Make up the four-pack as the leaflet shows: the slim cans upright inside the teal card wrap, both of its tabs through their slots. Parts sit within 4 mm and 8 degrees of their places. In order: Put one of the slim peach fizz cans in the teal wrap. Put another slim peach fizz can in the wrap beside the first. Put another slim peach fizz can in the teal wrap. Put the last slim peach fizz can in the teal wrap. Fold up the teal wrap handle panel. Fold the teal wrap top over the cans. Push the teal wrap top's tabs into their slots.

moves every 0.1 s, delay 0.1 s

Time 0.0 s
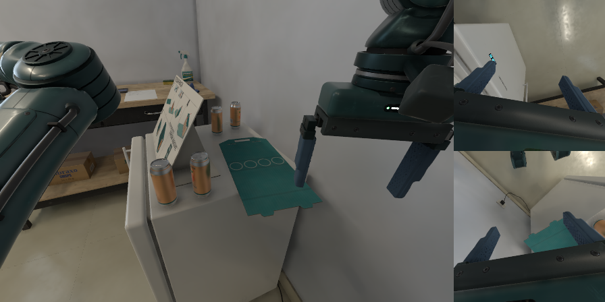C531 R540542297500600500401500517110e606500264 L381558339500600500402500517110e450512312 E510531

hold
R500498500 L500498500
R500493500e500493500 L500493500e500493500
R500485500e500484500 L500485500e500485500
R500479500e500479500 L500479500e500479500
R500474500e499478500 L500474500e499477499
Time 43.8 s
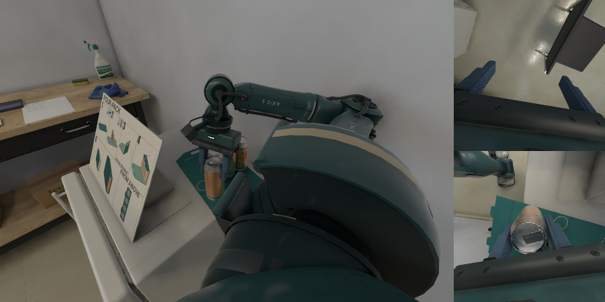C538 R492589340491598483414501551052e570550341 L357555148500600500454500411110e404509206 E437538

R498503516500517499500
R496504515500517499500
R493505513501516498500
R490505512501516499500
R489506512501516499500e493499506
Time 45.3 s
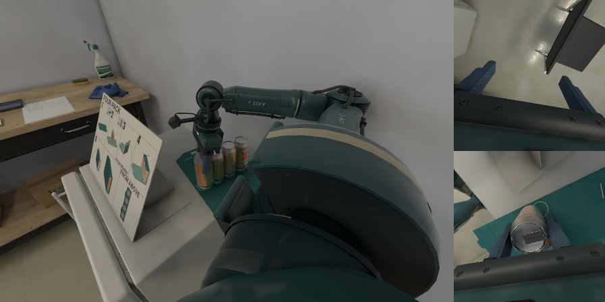C538 R481596355484598494462499593052e564546346 L357555148500600500454500411110e404509206 E437538

R499500501
R495504509
R491509516
R492513514
R496515508
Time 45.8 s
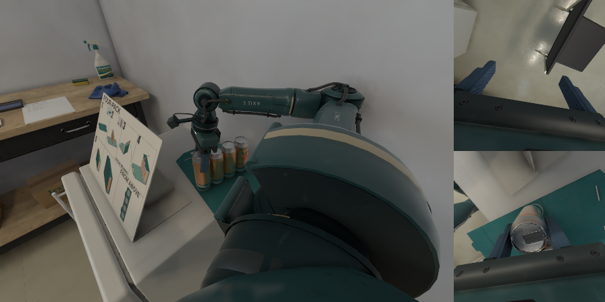C538 R478600360484598493462500593052e561545348 L357555148500600500454500411110e404509206 E437538

R499511504
R500507501500500500516
hold
hold
hold
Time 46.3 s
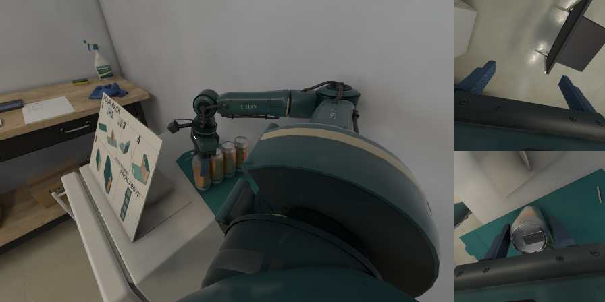C538 R478604361484598493462500593068e560544348 L357555148500600500454500411110e404509206 E437538

hold
hold
R501484502
R501468504
R500458509
R500459516501499499500
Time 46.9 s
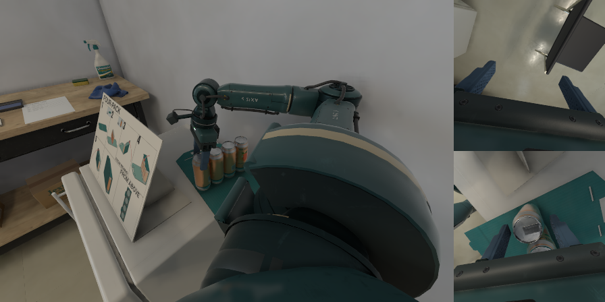C538 R478592363484598493462500593068e560544348 L357555148500600500454500411110e404509206 E437538

R498476531502495496500
R496495545503492494460
R495507551503491494460
R495511551504492494460
R493515550504492494461e467489511
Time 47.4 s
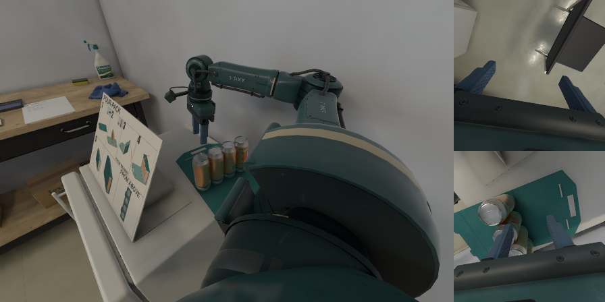C538 R476588384493600496451500587049e548539354 L357555148500600500454500411110e404509206 E437538

R491521548504493494500e463489510
R489529543503495496500e464493508
R488534539
R488538535501499499500
R487541531502499499500
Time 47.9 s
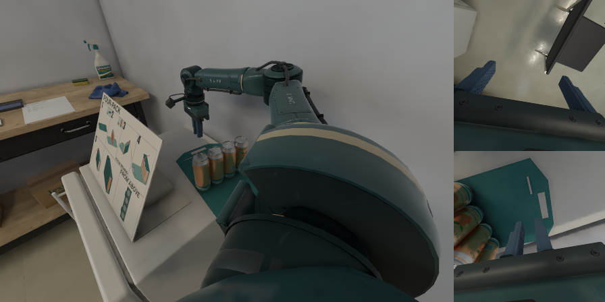C538 R471601405499600499445501583019e532536358 L357555148500600500454500411110e404509206 E437538

R488541526
R491538519501499500500
R495534512
R499528505
R501517502
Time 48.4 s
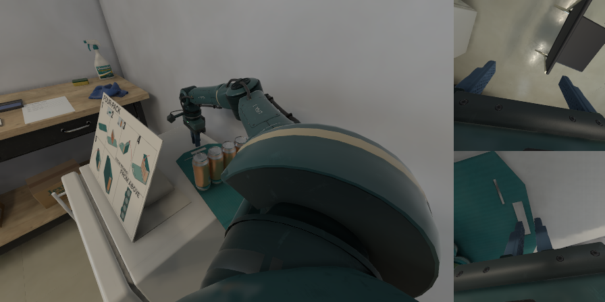C538 R467621415500600499443500582019e511546358 L357555148500600500454500411110e404509206 E437538

R500506501501500500500
hold
hold
hold
R501503499
R500507499
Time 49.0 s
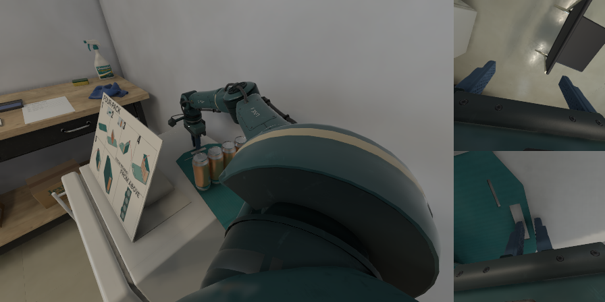C538 R466623415500600500443500582019e510547358 L357555148500600500454500411110e404509206 E437538

R500508499
R499507500
R500505500
hold
R500504500
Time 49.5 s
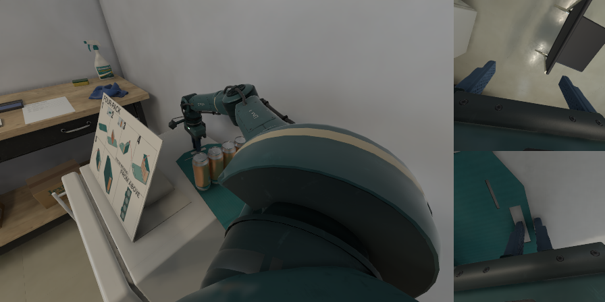C538 R466625415500600500444500583019e510548358 L357555148500600500454500411110e404509206 E437538

R500503500500500499490
R500502500
hold
hold
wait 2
R500500500501500501500
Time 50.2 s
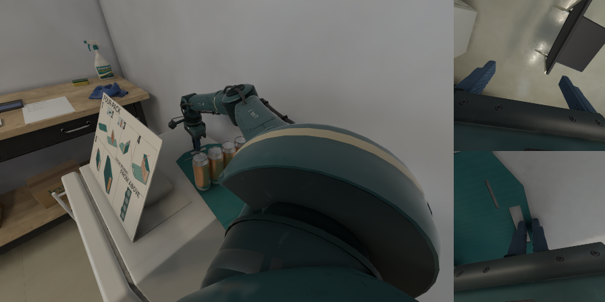C538 R466625415500600500444500583011e509548358 L357555148500600500454500411110e404509206 E437538

R500498500502499502500
R501495500504499503500
R501490500505500503500
R501486499507500505500
R501483498509500506500
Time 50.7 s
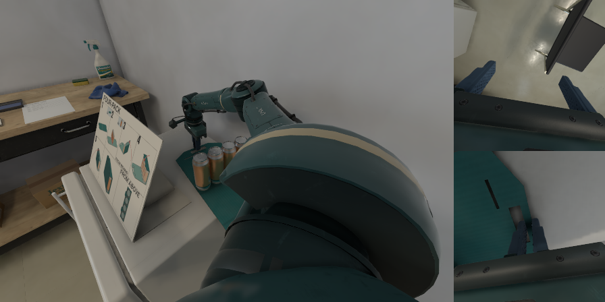C538 R467623415496600506443492582011e519544359 L357555148500600500454500411110e404509206 E437538

R502479497511500508500
R503476495512500509500
R504474493513499510500
R505475492513499510500
R506475491513500510500
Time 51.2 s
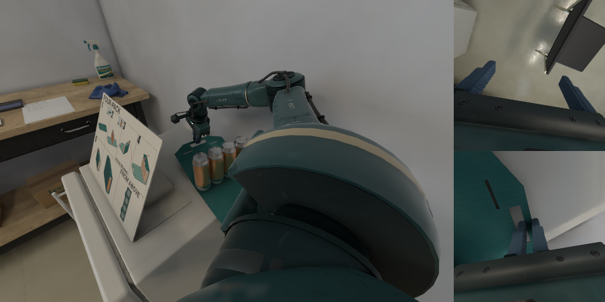C538 R468611413480594529447465577011e542541356 L357555148500600500454500411110e404509206 E437538

R507476490513500510500
R508477488512499511500
R509478487512498511500
R509479486512498511500
R510480484512497511500
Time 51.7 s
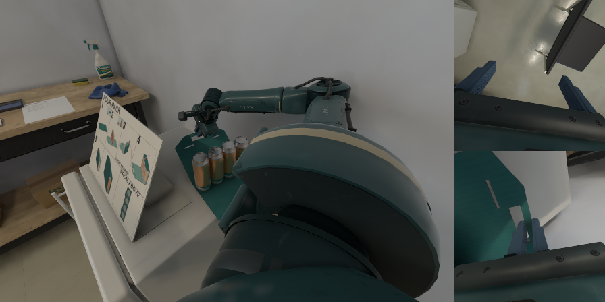C538 R472598407463578551456437564011e562544347 L357555148500600500454500411110e404509206 E437538

R511481483511497511500e534512475
R512481481511497511500
R513482479512497511500
R514484479512496511500
R514486479511496511500
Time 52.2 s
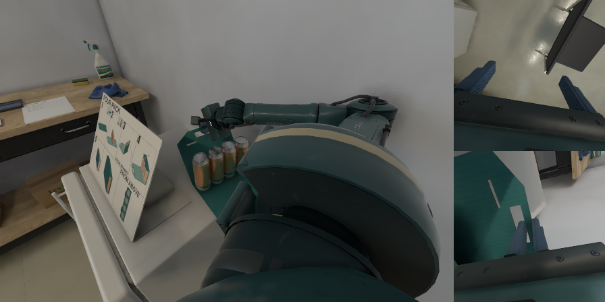C538 R479588397446554565469416544011e579551332 L357555148500600500454500411110e404509206 E437538

R513489480511497509500
R511491483510498508500e518526466
R509493486507498506500e512528469
R506495490505498505500e508523475
R504497493504498503500e505516482
